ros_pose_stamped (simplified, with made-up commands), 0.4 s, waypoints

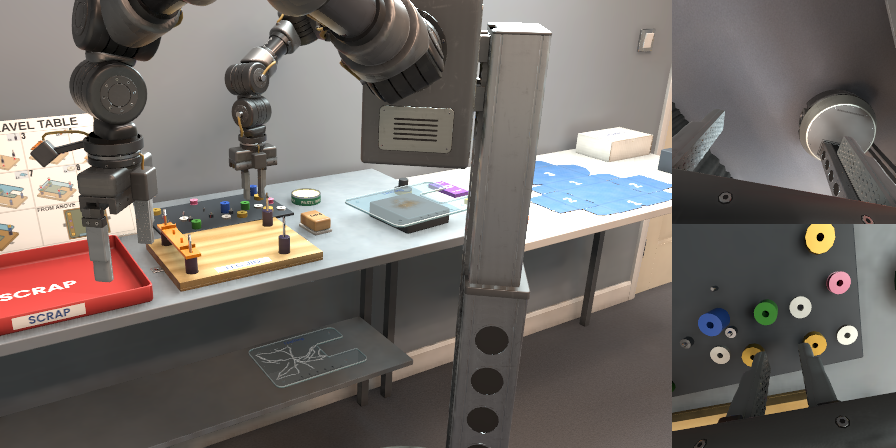R 458 -316 910, 0 0 -100, -76 -65 0, 29. L 396 494 1102, 0 0 -100, 0 -100 0, 110. Base. Camera 7 1233 1453, 14 -92 -36, -99 -16 2
right_pose: {position: {x: 0.4582, y: -0.3160, z: 0.9099}, orientation: {x: 0.907, y: -0.421, z: 0.000, w: 0.000}}
right_gripper: {position: 0.0288}
left_pose: {position: {x: 0.3960, y: 0.4940, z: 1.1022}, orientation: {x: 1.000, y: 0.000, z: -0.001, w: 0.000}}
left_gripper: {position: 0.1100}
base: {forward: 0.0000, left: 0.0000, turn_left: 0.000}

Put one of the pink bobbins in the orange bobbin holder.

right_pose: {position: {x: 0.4395, y: -0.3977, z: 0.8939}, orientation: {x: 0.909, y: -0.417, z: 0.000, w: 0.000}}
left_pose: {position: {x: 0.3959, y: 0.4936, z: 1.1024}, orientation: {x: 1.000, y: 0.000, z: 0.000, w: 0.000}}
base: {forward: 0.0002, left: 0.0000, turn_left: 0.000}
